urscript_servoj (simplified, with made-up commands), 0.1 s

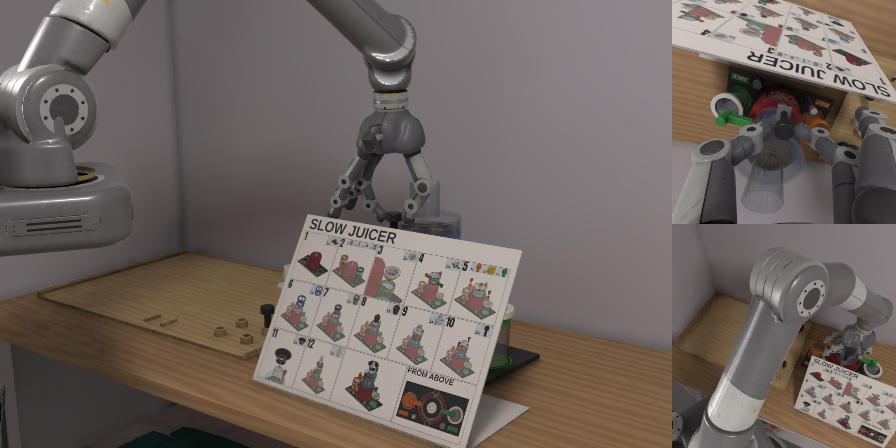R joints -23 33 -20 102 4 53 -153, 614 78 277, 4 3 -100, -68 74 -1, 29, tips 0 -27 175, 30 101 174, 0 25 178, -30 104 173. Torso joints 978. Base. Camera 63 -1300 595, 30 93 -22, 95 -31 -2
servoj([-0.4051, 0.5712, -0.3559, 1.7835, 0.0625, 0.9252, -2.6667])
rq_move(207)
set_thumb([0.000, -0.027, 0.175])
set_index([0.030, 0.101, 0.174])
set_middle([0.000, 0.025, 0.178])
set_ring([-0.030, 0.104, 0.173])
set_torso([0.978])
set_base([0.000, 0.000, 0.0000])

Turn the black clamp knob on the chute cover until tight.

servoj([-0.4065, 0.5711, -0.3574, 1.7838, 0.0635, 0.9249, -2.6624])
set_thumb([0.000, -0.026, 0.176])
set_index([0.030, 0.118, 0.162])
set_middle([0.000, 0.024, 0.178])
set_ring([-0.030, 0.119, 0.162])
set_base([0.000, 0.000, 0.0001])
